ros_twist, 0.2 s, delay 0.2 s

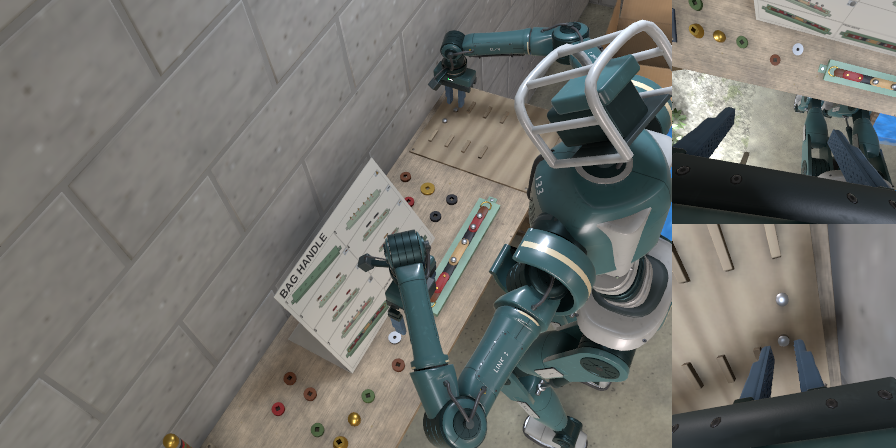R 548 -390 40, 1 1 -100, 100 0 1, 25. L 250 344 293, 0 0 -100, 0 -100 0, 110. Base. Camera -143 828 1493, 44 -39 -81, -83 -53 -19

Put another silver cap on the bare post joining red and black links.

right_twist: {linear: {x: 0.001, y: 0.000, z: -0.032}, angular: {x: 0.00, y: 0.00, z: 0.00}}
right_gripper: {position: 0.025}
left_twist: {linear: {x: 0.000, y: 0.000, z: 0.000}, angular: {x: 0.00, y: 0.00, z: 0.00}}
left_gripper: {position: 0.110}
cmd_vel: {linear: {x: 0.000, y: 0.000}, angular: {z: 0.00}}
